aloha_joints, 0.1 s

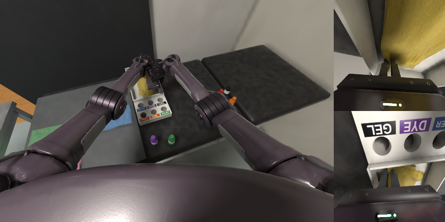R joints 60 -14 -30 29 -60 -63 68, 625 79 31, 13 16 -98, -34 93 11, 9. L joints 62 -5 -18 17 0 -47 40, 803 146 29, 54 7 -84, -34 93 -13, 8. Torso joints 619. Base. Camera 126 2 617, 52 1 -85, 1 -100 0
[1.086, -0.095, -0.317, 0.289, -0.005, -0.828, 0.690, 0.07, 1.041, -0.238, -0.519, 0.505, -1.044, -1.098, 1.192, 0.08, 0.619, 0.000, 0.000, 0.000]

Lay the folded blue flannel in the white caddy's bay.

[1.104, -0.101, -0.315, 0.258, -0.006, -0.817, 0.690, 0.13, 1.044, -0.239, -0.517, 0.502, -1.045, -1.100, 1.192, 0.12, 0.619, 0.000, 0.000, 0.000]
